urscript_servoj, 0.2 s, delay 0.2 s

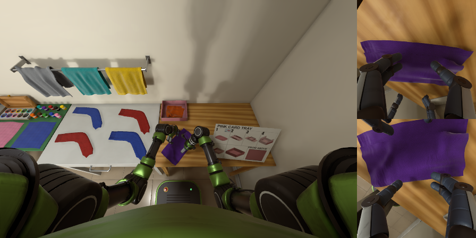R joints -13 -5 96 40 -103 58, 407 -59 75, 15 15 -98, 72 -69 0, 58, tips 0 -38 145, 12 37 147, -12 37 147. L joints -19 2 87 23 -55 152, 486 32 59, -8 -8 -99, 75 -66 -1, 59, tips 0 39 145, 12 -38 147, -12 -37 147. Torso joints 738. Base. Head 0 57. Camera 103 0 950, 54 0 -84, 0 -100 0
servoj([-0.2266, -0.0793, 1.6741, 0.6999, -1.7994, 1.0067]) # right
rq_move(137) # right
set_thumb([0.000, -0.038, 0.145]) # right
set_index([0.012, 0.037, 0.147]) # right
set_middle([-0.012, 0.037, 0.147]) # right
servoj([-0.3238, 0.0278, 1.5232, 0.4094, -0.9653, 2.6541]) # left
rq_move(136) # left
set_thumb([0.000, 0.039, 0.145]) # left
set_index([0.012, -0.038, 0.147]) # left
set_middle([-0.012, -0.037, 0.147]) # left
set_torso([0.738])
set_base([0.000, 0.000, 0.0000])
set_head([-0.0008, 1.0017])

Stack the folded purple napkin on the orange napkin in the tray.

servoj([-0.2120, -0.1154, 1.6999, 0.6973, -1.7635, 0.9990]) # right
rq_move(136) # right
set_middle([-0.012, 0.036, 0.147]) # right
servoj([-0.3804, 0.0150, 1.4775, 0.3424, -0.8815, 2.7097]) # left
set_thumb([0.000, 0.038, 0.145]) # left
set_base([0.000, 0.000, -0.0002])
